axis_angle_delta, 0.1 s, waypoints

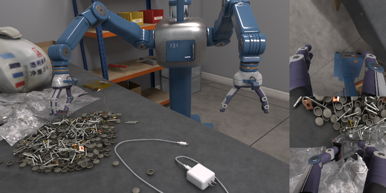R 633 -495 40, 26 1 -97, 92 -30 24, 49, tips 0 -7 147, 12 59 147, -12 59 147. L 659 226 54, 0 0 -100, 0 -100 0, 126, tips 0 75 145, 12 -74 147, -12 -74 147. Camera 1449 -13 450, -91 -15 -40, -13 99 -7

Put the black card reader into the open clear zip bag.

right position: 0.7 -0.2 -0.5; rotation: 0.40 0.86 0.32 0.7; gripper: 5.0; thumb: 0.0 -0.1 0.0; index: 0.0 0.0 0.1; middle: 0.0 -0.1 0.0
left position: 0.0 0.0 0.0; rotation: 0.19 -0.98 -0.04 0.1
